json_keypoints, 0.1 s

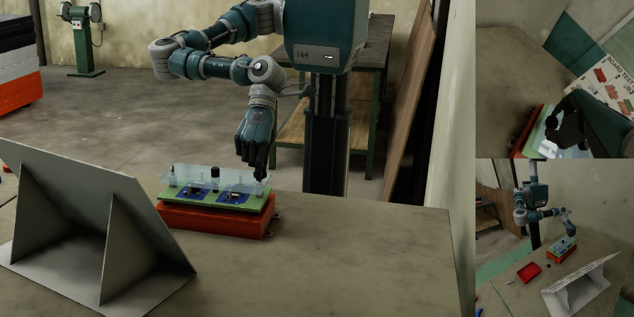R 542 53 132, 1 -1 -100, 98 20 0, 13, tips 15 27 124, 16 66 125, 7 44 66, -9 40 58, -21 40 53. Base. Camera 1604 542 624, -83 -43 -37, -46 89 0
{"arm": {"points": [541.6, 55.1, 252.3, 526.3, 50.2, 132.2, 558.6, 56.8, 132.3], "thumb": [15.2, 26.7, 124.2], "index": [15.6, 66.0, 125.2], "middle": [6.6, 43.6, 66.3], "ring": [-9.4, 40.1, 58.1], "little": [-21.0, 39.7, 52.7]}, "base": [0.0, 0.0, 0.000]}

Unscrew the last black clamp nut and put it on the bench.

{"arm": {"points": [541.4, 54.6, 258.9, 532.8, 50.1, 138.8, 551.8, 56.3, 138.9], "thumb": [16.3, 39.1, 121.3], "index": [17.2, 53.2, 121.4], "middle": [6.6, 43.6, 64.0], "ring": [-10.4, 41.1, 56.9], "little": [-21.0, 40.5, 51.4]}}
